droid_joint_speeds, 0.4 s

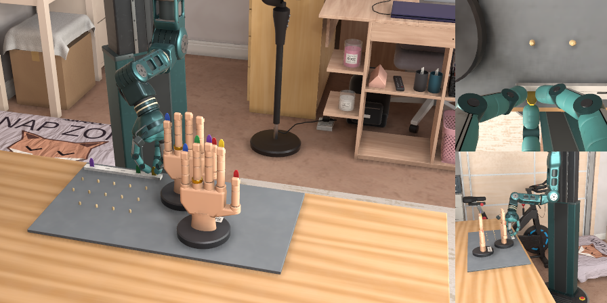R joints 47 -5 104 35 -79 116, 330 -204 893, 0 0 -100, -96 -27 0, 12, tips 0 -14 153, 13 7 153, -12 7 153. Torso joints 832. Base. Camera 1778 -823 1792, -76 44 -48, 50 87 1

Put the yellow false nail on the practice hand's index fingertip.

[0.00, 0.00, 0.00, 0.00, 0.00, 0.00, 1.00, 0.000, 0.013, 0.000, -0.012, -0.005, 0.001, 0.010, -0.005, 0.001, 0.000, 0.000, 0.000, 0.000]
